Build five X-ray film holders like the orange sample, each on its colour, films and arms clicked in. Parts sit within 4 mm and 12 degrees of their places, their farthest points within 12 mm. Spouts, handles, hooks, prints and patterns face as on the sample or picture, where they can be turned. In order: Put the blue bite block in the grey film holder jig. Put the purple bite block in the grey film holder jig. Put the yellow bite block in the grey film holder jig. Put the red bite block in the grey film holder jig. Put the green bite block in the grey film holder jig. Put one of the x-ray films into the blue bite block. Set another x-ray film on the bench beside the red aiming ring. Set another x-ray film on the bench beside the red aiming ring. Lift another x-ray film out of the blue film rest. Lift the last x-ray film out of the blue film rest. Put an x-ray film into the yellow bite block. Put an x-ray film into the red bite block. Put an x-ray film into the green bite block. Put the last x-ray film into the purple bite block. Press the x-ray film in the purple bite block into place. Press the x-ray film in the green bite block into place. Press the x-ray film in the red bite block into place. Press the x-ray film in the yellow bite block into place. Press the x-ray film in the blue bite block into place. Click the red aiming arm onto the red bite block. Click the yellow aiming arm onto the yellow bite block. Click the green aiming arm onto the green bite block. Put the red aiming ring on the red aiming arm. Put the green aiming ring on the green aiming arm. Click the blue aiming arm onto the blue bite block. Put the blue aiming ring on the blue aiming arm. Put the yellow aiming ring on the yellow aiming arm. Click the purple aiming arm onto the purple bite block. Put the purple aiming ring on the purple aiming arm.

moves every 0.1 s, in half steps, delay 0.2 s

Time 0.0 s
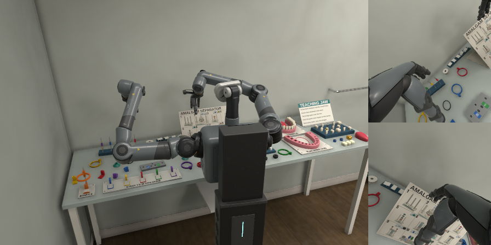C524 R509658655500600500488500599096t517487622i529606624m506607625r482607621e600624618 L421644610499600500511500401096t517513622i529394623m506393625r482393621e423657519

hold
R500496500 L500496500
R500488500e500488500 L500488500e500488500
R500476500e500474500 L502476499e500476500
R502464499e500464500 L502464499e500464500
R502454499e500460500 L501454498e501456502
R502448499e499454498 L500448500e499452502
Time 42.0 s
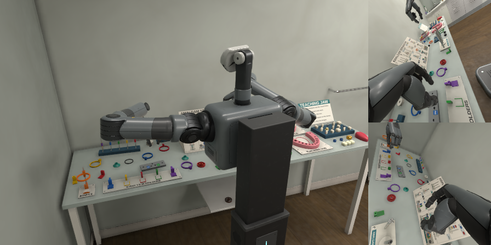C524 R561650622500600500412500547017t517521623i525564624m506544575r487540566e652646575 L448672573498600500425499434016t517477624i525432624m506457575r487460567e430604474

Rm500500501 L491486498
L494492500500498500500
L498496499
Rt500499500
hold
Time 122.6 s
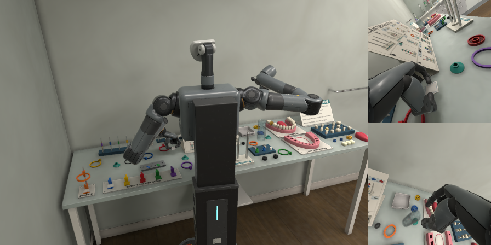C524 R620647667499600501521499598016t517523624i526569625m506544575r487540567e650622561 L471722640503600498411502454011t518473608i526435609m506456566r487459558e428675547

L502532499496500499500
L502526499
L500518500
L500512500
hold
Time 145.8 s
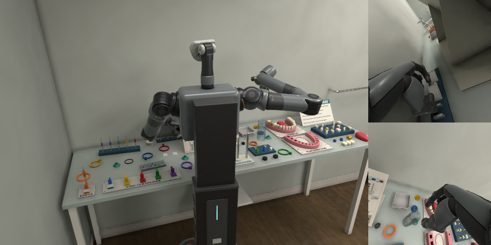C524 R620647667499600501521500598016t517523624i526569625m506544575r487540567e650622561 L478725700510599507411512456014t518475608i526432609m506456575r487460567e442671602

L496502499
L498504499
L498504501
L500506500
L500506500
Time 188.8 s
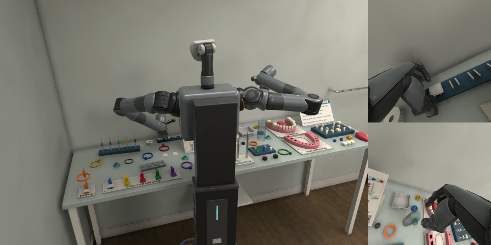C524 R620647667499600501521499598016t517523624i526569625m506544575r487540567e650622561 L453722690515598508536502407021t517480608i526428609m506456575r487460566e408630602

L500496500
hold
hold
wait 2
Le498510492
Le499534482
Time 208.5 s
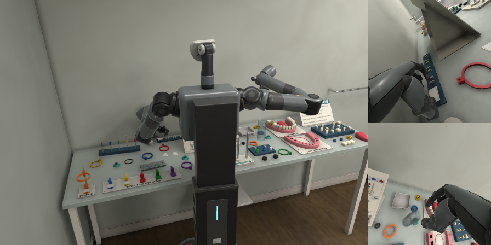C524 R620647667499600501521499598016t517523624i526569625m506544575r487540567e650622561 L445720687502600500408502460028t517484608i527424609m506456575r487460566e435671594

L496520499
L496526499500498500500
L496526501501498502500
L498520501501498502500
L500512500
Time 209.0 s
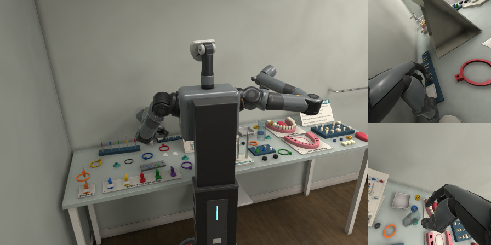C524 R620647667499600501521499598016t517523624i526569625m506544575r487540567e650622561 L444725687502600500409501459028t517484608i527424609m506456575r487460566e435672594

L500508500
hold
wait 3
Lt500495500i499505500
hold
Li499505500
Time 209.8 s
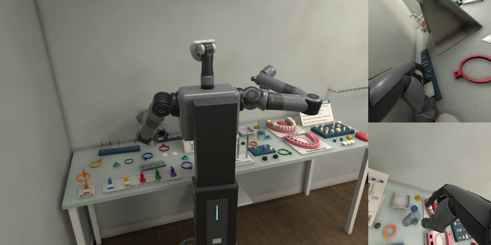C524 R620647667499600501521500598016t517523624i526569625m506544575r487540567e650622561 L444728687501600500409501459028t517484608i527424609m506456575r487460566e436672594

Lt500497500i499505500
Lt500498500i499505500
Lt500502500i500501500
Lt500500499i500502499m500500499r500500499
Lt501498499i500503498m500500497r500500497
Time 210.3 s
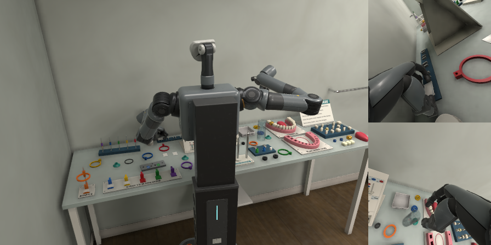C524 R620647667499600501521499598016t517523624i526569625m506544575r487540567e650622561 L444727687501600500409501459019t517479608i526430610m506456575r487460566e436672594

hold
Lt501496500i500504499m500500497r500500497
L499500498t500497500m500500497r500500497
Lm500500497
Lm500500497r500500497
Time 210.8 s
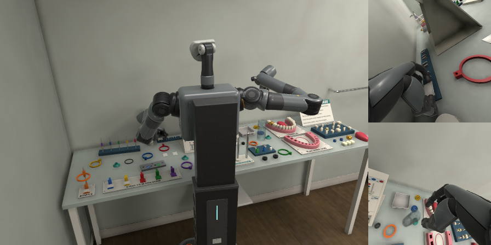C524 R620647667499600501521499598016t517523624i526569625m506544575r487540567e650622561 L444727687501600500409501458018t518479607i526431609m506456572r487460563e436672594

L500500500
L500494500m500500497r500499498
L500488500
L498482501
L500478500m500499499r500499499
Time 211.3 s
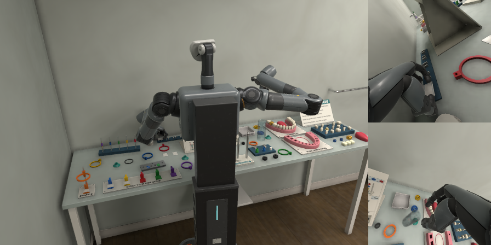C524 R620647667499600501521499598016t517523624i526569625m506544575r487540567e650622561 L444727687501600500409501459018t517478608i526431609m506456568r487460559e435672594

L500472500
L500472500
L500474500
L500480500
L500488500
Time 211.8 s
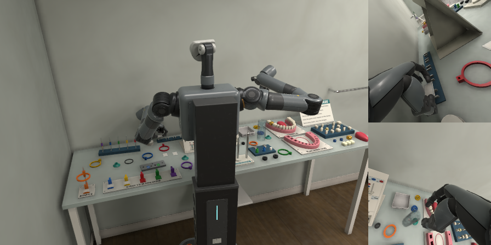C524 R620647667499600501521499598016t517523624i526569625m506544575r487540567e650622561 L444720687501600500409501458018t517478608i526431609m506455566r487458558e434672594

L500494500
hold
hold
hold
hold
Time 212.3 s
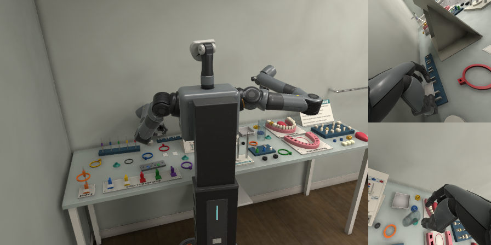C524 R620647667499600501521499598016t517523624i526569625m506544575r487540567e650622561 L444717687501600500409501458018t517478608i526431609m506455566r487458558e434671594

hold
B497500502
B488500507
B475500514
B463499522
B452499528
R499494490 B444498532
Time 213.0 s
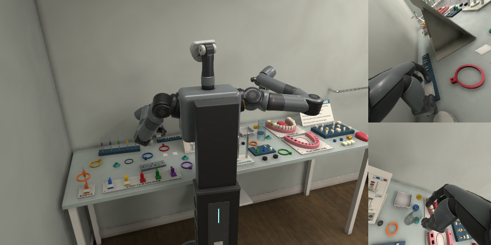C524 R618648663499600500518500598016t517523624i526569625m506544575r487540567e651622558 L441718679501600499410501456018t517478608i526431609m506455566r487458558e434671587

R499498496 B439498533
B438498534
L500500500 B439498532
B443498531
B449498528
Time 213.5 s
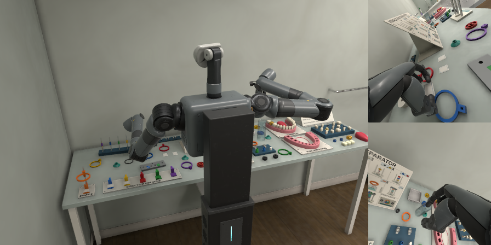C524 R608647641499600501506499600016t517523624i526569625m506544575r487540567e654622543 L431717635501600500416501445018t517478608i526431609m506455566r487458558e435671546

B458499522
B470499515
R502504506 L502502508 B483500508
R500504508
hold
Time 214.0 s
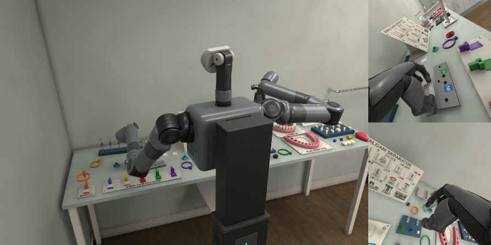C524 R604646625499600501497499600016t517523624i526569625m506544575r487540567e658622531 L428717603501600501421501438018t517478608i526431609m506455566r487458558e440671512

R498502507
hold
hold
hold
hold
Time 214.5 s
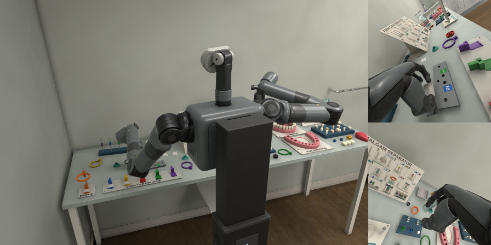C524 R604647626499600500497500600016t517523624i526569625m506544575r487540567e659622530 L428718604501600500421501438018t517478608i526431609m506455566r487458558e440671510

L499502502
hold
hold
L501498475500504500500
L502498448500508500500
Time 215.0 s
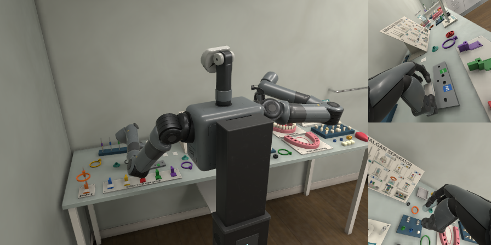C524 R604647625499600500497500600016t517523624i526569625m506544575r487540567e659622530 L428718604501600500421501438018t517478608i526431609m506455566r487458558e440671510

L502502425500510500500
L503500414500514500500
L505500403498516499500
L506500399498516499500
L507504403498516499500
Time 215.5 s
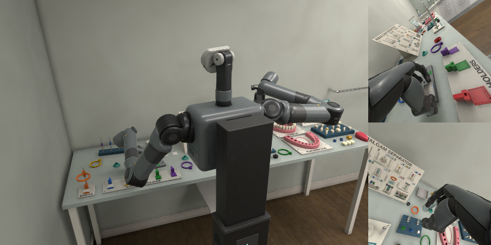C524 R604647625499600500497500600016t517523624i526569625m506544575r487540567e659622530 L429717586501600501416501446018t517478608i526431609m506455566r487458558e440674497

L503506414498514501500
L502508439500510500500
L502506462499506498500
L502506477498504499500
L500504485
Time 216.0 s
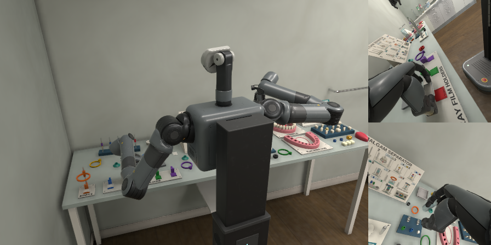C524 R604647625499600501497499600016t517523624i526569625m506544575r487540567e659622530 L430718565501600500410500456018t517478608i526431609m506455566r487458558e441675478

L500502492
L500502494
hold
L499500498500502500500
hold
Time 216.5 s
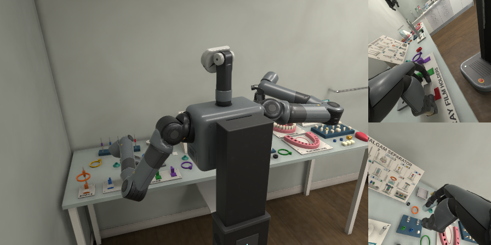C524 R604647625499600500497499600016t517523624i526569625m506544575r487540567e659622530 L430719561501600499410500457018t517478608i526431609m506455566r487458558e441675475

hold
hold
L501500502491500498500
L501500502482500496500
L499500502479502498500
L499500504479502498500
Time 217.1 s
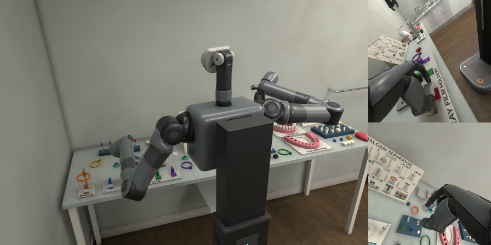C524 R604647625499600501497499600016t517523624i526569625m506544575r487540567e659622530 L430719561501600496409500458018t517478608i526431609m506455566r487458558e441674476

L501498504483502498500
L502498501485502500500
L500500500489500499500e483488513
L500500500493500498500
L498500501496500499500e488490503
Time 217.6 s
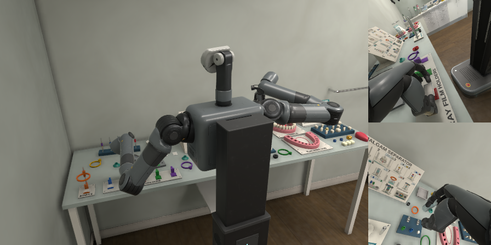C524 R604647625499600500497500600016t517523624i526569625m506544575r487540567e659622530 L430719561503598479409494460018t517478608i526431609m506455566r487458558e437673483

hold
L500500500
hold
hold
hold
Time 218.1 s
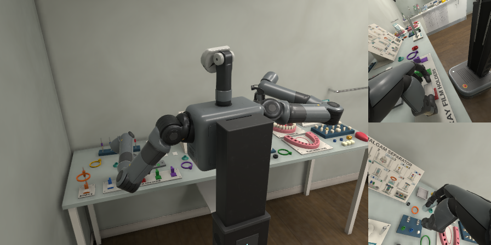C524 R604647625499600500497499600016t517523624i526569625m506544575r487540567e659622530 L430719561504597475409493460018t517478608i526431609m506455566r487458558e434671484

hold
L499508502506500498500
L499518502512500499500
L499524502518500497500
L499526502520498497500
L499524502516498498500
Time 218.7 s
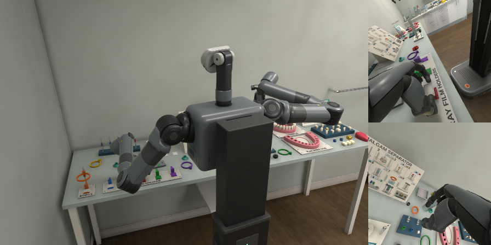C524 R604647625499600500497500600016t517523624i526569625m506544575r487540567e659622530 L430721562504598479408496460018t517478608i526431609m506455566r487458558e435671483

L497518505510500499500
L497514505506500500500
L499510504
L501508502
L499510502
